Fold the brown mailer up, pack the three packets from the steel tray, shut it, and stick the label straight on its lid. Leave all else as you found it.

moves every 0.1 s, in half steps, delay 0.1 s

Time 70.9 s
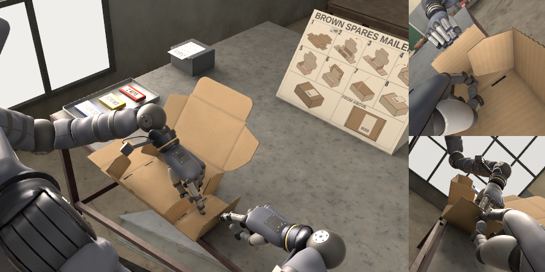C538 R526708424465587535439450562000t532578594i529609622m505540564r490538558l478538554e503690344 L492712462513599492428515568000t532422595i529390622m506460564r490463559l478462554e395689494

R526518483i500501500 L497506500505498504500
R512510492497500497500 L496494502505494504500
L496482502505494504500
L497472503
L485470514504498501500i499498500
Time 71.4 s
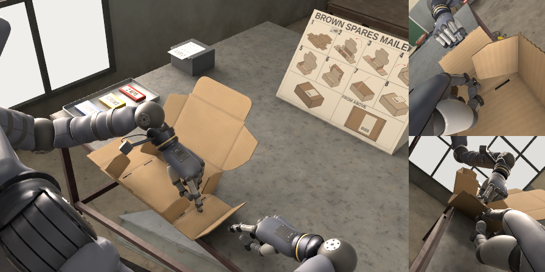C538 R529710422467588533438453563000t532578594i529610622m505540564r490538558l478538554e504689344 L491709462512599494425513565000t532422595i530398624m506460564r490463559l478462554e396688495

L461478535507496501500i499493498
L439486553509496502500i499493498
L423488555512496505500
L416488551513494509500i500498499
L413488549514492512500e431486525
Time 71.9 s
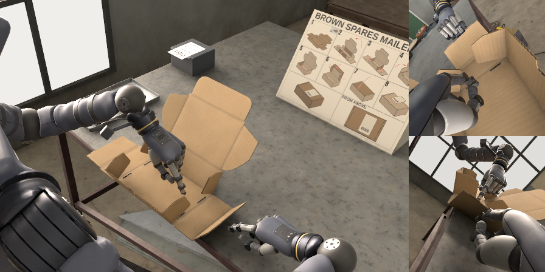C538 R529710422467588533438453563000t532578594i529610622m505540564r490538558l478538554e504689344 L475704475509600504422504563000t532422595i529391622m506460564r490463559l478462554e381685503

L432494536511494509500
L467508517
R500508503498500499500 L493520505
R500520506495500496500 L500528500
R495524509494500492500 L500532500
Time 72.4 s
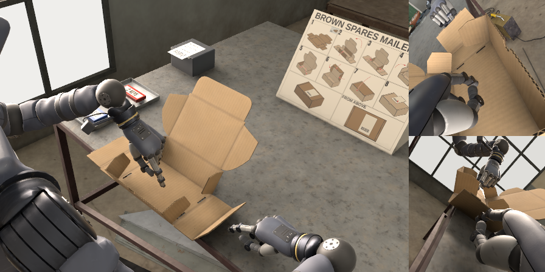C538 R529712422468589532437455564000t532578594i529610622m505540564r490538558l478538554e504689344 L466707480505599509421499561000t532422595i529390621m506460564r490463559l478462554e373685504

R488520514492500491500 L500532500
R490512512492500493500 L500522500
R495506506
R502504501
L501516498
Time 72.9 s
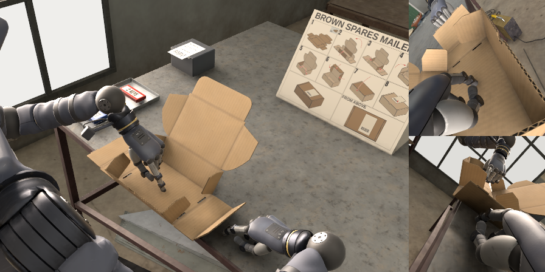C538 R527715424472592527435461566000t532578594i529610622m505540564r490538558l478538554e503689345 L465710480507599507421501561000t532422595i529389621m506460564r490463559l478462554e371686503

hold
R492502509498500499500
R473502525 Li500502501
R467504529498502499500
R478502523
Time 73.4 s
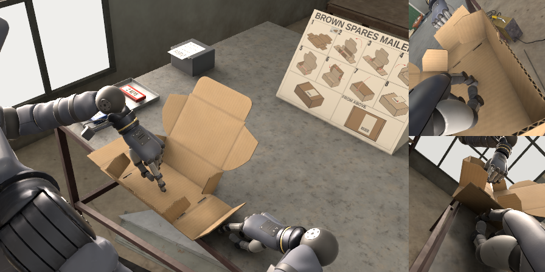C538 R523716428474593527435462566000t532578594i529610622m505540564r490538558l478538554e502691345 L466710480508599507421502561000t532422595i529389621m506460564r490463559l478462554e370686503

R487498515502500501500
R491494511505500504500i500501499
R492490509508500507500 Li500502501
R492486509508500509500i501503499
R490482515508500509500i501506498
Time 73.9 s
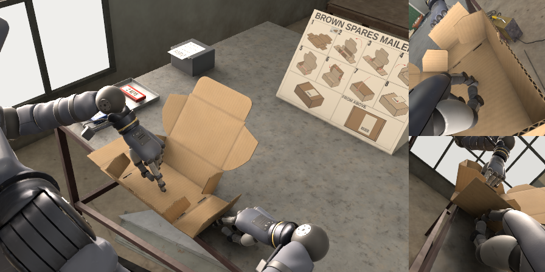C538 R520714431470590531437457565000t532578594i528605623m505540564r490538558l478538554e500692346 L466710480508599507421502561000t532422595i529390621m506460564r490463559l478462554e371686503

R485480521508500507500
R478480529505500504500i501510496
R471480533
R470478532497500497500i500509496
R475478526494500495500i500507497
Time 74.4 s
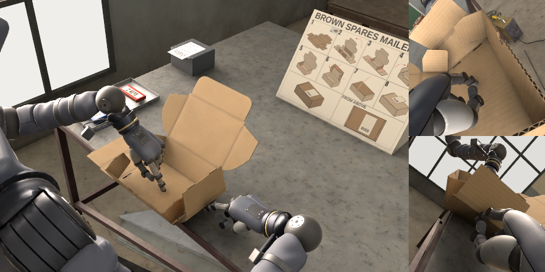C538 R514707437467588533438453563000t532578594i529610621m505540564r490538558l478538554e500694350 L466710480508599507421502561000t532422595i529390621m506460564r490463559l478462554e370686503

R480480523492500493500
R483482520494500495500
R488482514495500496500i500504499
R495482506
R502480501498500499500i500503499
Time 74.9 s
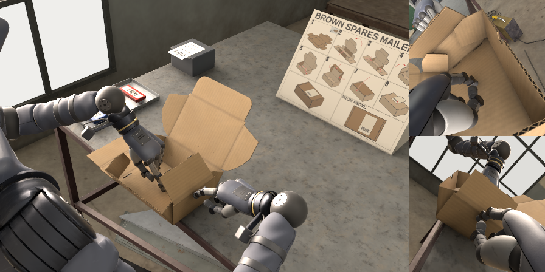C538 R510702441472591529436460565000t532578594i529612621m505540564r490538558l478538554e502693352 L466710480508599507421502561000t532422595i529390621m506460564r490463559l478462554e370686503

R504478498498502499500
R503474500497500497500i500502499 Li500503501
R500470503494500495500i500500501
R496472505494500495500i500499501
R493474508495500496500
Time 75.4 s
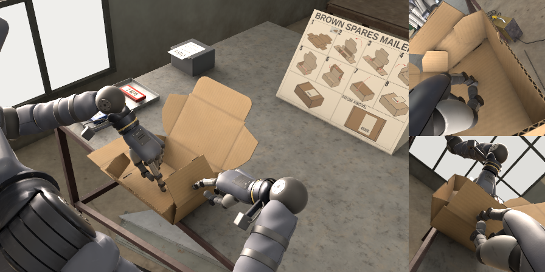C538 R510695441475593526435464567000t532578594i529613621m505540564r490538558l478538554e505690353 L466710480508599507421502561000t532422595i529390621m506460564r490463559l478462554e371686503

R495482506497500497500i500498500
R499492504
hold
hold
hold
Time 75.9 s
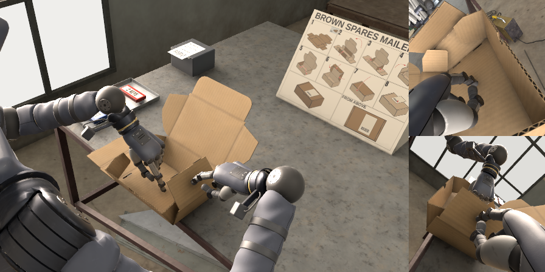C538 R509692442476594524434466567000t532578594i529611621m505540564r490538558l478538554e506689354 L466710480508599507421502561000t532422595i529390621m506460564r490463559l478462554e371686503

Rt500499502i500499501
Rt500489513i499498501m500499508
Rt496464527i497497502m500505532r500500502l500500501
Rt489429530i496495503m500531555r500502505l500500502
Rt486431518i496494503m501565550r501501505l500501504
Rt486445502i497498501m501561528l501501503
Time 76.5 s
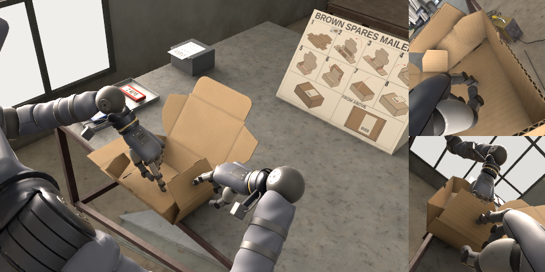C538 R509692442476594524434466567055t524517628i525606624m505567620r490539563l478538556e506689354 L466710480508599507421502561000t532422595i529390621m506460564r490463559l478462554e371686503

Rt492471495m501536506r500500502l501501503
Rt496486496m500513499r500502503 Li500504502
Rr500501501
Rm500505499r500501501
Rt500507501i500494501m500498500
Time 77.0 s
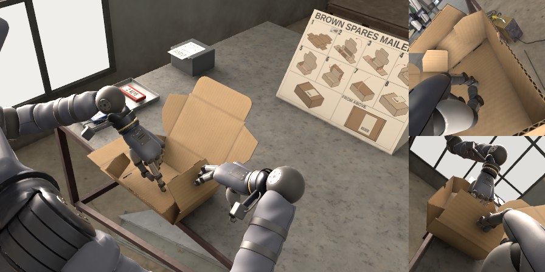C538 R509692442476594524434466567096t515488623i523606624m506605625r491540565l479539559e506689354 L466710480508599507421502561000t532422595i529390622m506460564r490463559l478462554e371686503

R493500499504502495500t500516501i500485501m500488500 Li500503501
R483498498506504490500t500517501i500485501
R482500503505502491500t500513500i500488500m500488500
R488502508501500496500t500514500i501488500m500488500
R491504511t500515500i501488500m500488500
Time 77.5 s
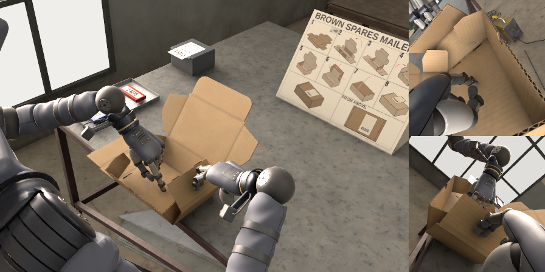C538 R506692443482594528434467567064t515509624i523586625m506589625r490540566l479539559e504690352 L466710480508599507421502561000t532422595i529390622m506460564r490463559l478462554e371686503

R491506511498500499500t500513500i500488500m500488500
R491506511498500499500t500504500i500493500m500488500
R491506511498500499500t500502500i500495500m500493500
R494506510498500499500t500501500i500497500m500495500
R495506509t500503500m500497500 L500512500
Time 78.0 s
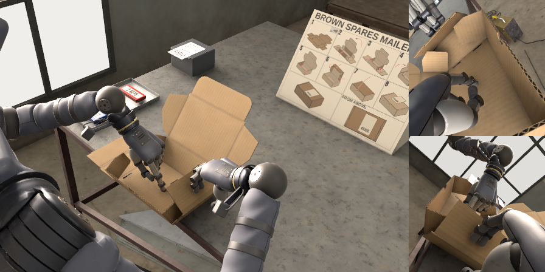C538 R503692445483595527433468568038t515520624i523572625m506574625r490540566l479539559e504690354 L466710480508599507421502561000t532422595i528390622m506460564r490463559l478462554e371686503

R496508507497500497500t500505499i500498500m500497499 L497490503i501503501
R496506507t501513497i500494499m500493498r500501498l500500498 L496460505
R495506506t501516497i499492499m500491498r500500497l501500497 L499436504505496504500
R495504506t499497501i500503501m500501501r500500501l500500501 L499430504502494504500i500498499
R496504507i500508502l500500502 L504428501499486504500
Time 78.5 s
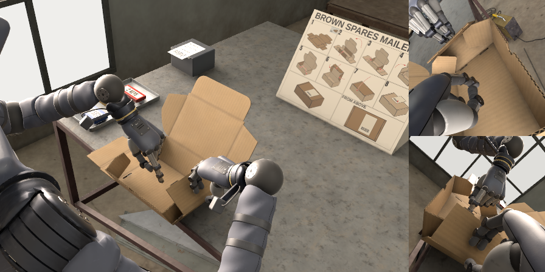C538 R502692446484595526433470568016t516533622i523563624m506566624r490540564l479539557e504690355 L465698481504599509419498559000t532422595i529393622m506460564r490463559l478462554e375682507

R496502507498500499500t499489502i501511502l500500502 L508428497496476507500
R496500505i501506501 L512426492495468509500
R495498503498500499500i500501500 L516424490495464509500
R495498503i500498500 L519426493495464509500
R495498506 L526428501495466509500
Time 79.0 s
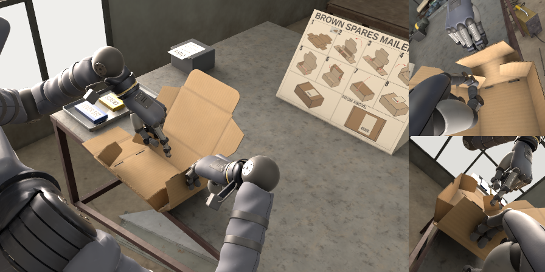C538 R501692448484596525433471568035t515522624i524573626m506571625r490540566l479539560e504690357 L468678479495600505406494533000t532422595i529391621m506460564r490463559l478462554e388673510

R495498506 L538434520496468510500
R496498505498500499500 L550440538498472509500
R496498505 L559444551499476507500e548430512
R495498506m501501500 L564444558500478506500e545422512
R495500506 L567444560502478504500
